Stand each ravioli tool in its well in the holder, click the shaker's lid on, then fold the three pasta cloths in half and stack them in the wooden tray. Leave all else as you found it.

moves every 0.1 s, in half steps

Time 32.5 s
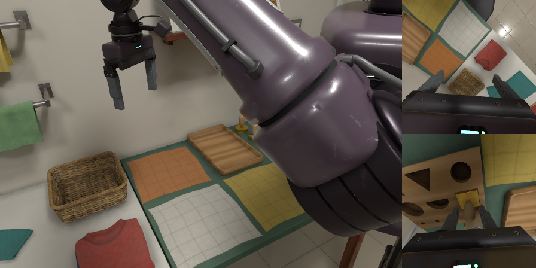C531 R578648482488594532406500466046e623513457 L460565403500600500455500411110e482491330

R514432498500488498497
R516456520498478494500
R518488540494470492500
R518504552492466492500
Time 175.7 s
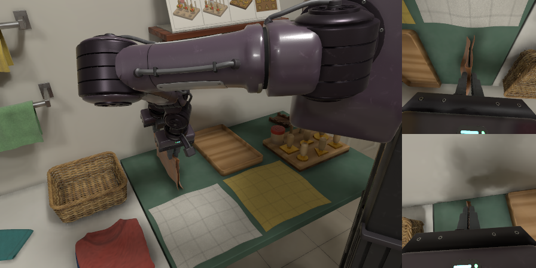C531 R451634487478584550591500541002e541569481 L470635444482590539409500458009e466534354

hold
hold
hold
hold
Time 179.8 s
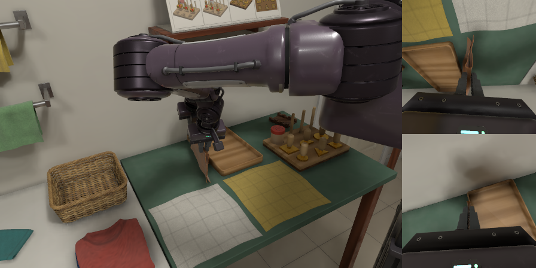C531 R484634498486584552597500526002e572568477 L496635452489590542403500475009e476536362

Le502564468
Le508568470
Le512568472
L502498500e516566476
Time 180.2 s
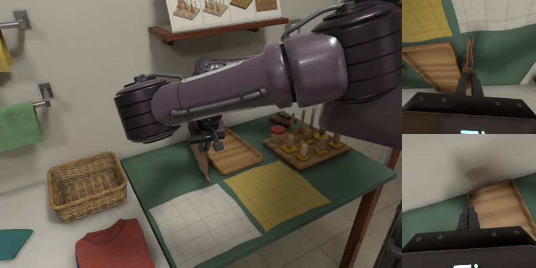C531 R484634498486584552597500526002e572569477 L496635452489590542403500475009e477550355

Le520564478
Le526562480
Le530562482
Le532558486
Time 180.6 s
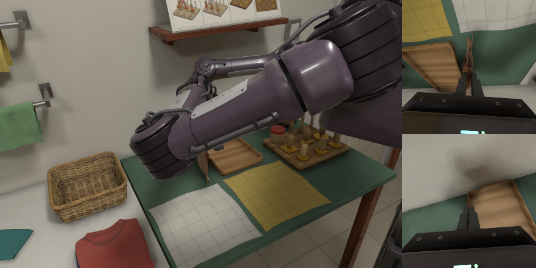C531 R484634498486584552597500526002e572568477 L496635452489590542403500475009e483564350

Le536558488
Le540556490
Le542554494
Le546552496
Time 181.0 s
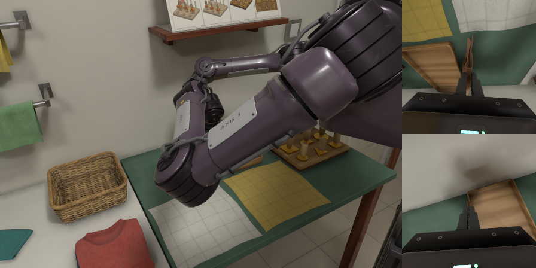C531 R484634498486584552597500526002e572568477 L496635452489590542403500475009e491577347

Le550552498
Le554548500
Le558546504
Le558542506
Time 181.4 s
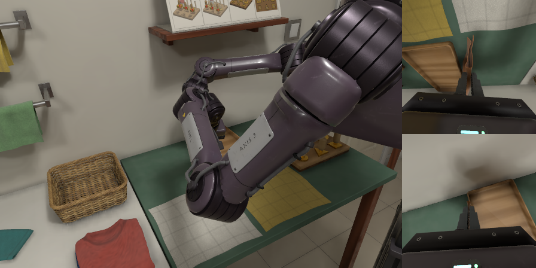C531 R484634498486584552597500526002e572568477 L496635452489590542403500475009e504588347

R502498502500498500500 L504500502500496502500e544528508
R500498506500494500500 L508498508500494502500
R500498510500490500500 L514496516500490500500
R498498514500486500500 L520496524502486500500
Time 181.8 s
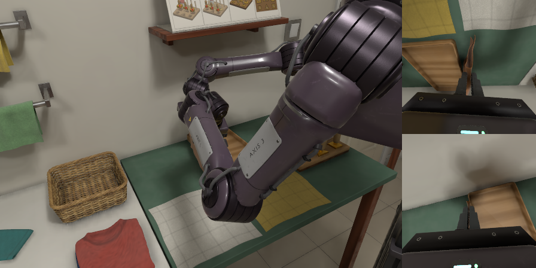C531 R483634500483584552595500532002e573568479 L498635455486590541405500469009e510592349

R496498516500484500500 L522496528502484500500
R496496516500484502500 L522496528500484500500
R498496516500484502500 L522498526500484500500
R502498514500484500500 L522498524502484500500
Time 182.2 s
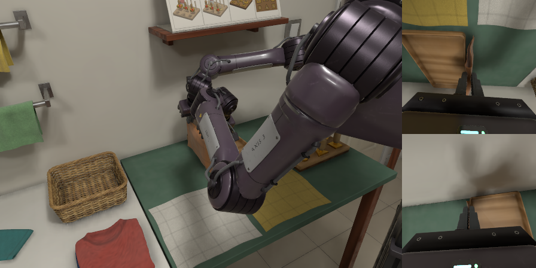C531 R482634504477584549591500542002e576565483 L502635460482590539409500459009e513592355

R508500514500490500500 L524498522502488502500
R518500514500496502500 L526500518500494502500
R524502512498498504500 L530502516498498502500
R530504514 L532502514
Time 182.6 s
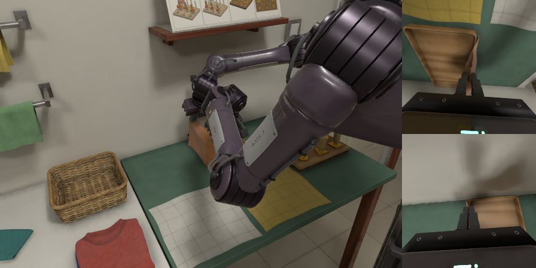C531 R486635508473584547589502546002e581564487 L508635466478590538412498453009e514592359

R532504514498500504500 L532504512500500502500
R532506514 L530506512500502502500
R532508512498500504500 L530508512500500504500
R528510512498500504500 L528510512
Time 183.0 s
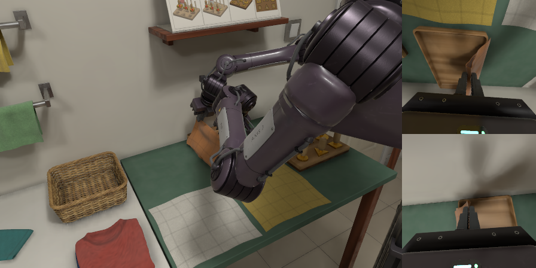C531 R493637511471584546589505546002e589565491 L515637469476590537412496453009e515591362

R528512512498500504500 L528512512498500502500
R528514510498500504500 L528514512498502502500
R528514510498500506500 L526514510500500504500
R526514510498500506500 L526516508500500504500
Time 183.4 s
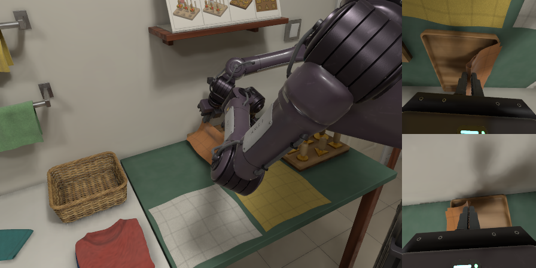C531 R499640514468583545588509546002e596564493 L521641472474590536412494453009e515589366

R526518510498498506500 L526518510498500504500
R524520510498498506500 L524520510
R522522510498500506500 L522522508498500502500
R520524506496500506500 L520522506498500504500
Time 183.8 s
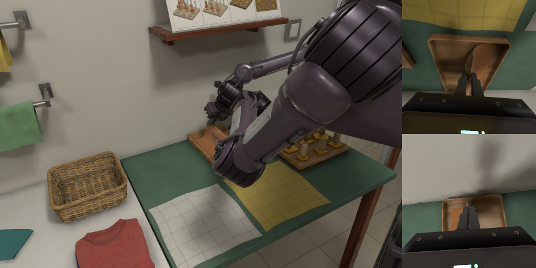C531 R504646517464583543588514546002e603564495 L526646475472590535412491454009e516588371

R520524506496500506500 L520524506
R520522506498500506500 L520524508500500504500
R520526506498500504500 L518526506
R518528506498500504500 L516526506500502502500
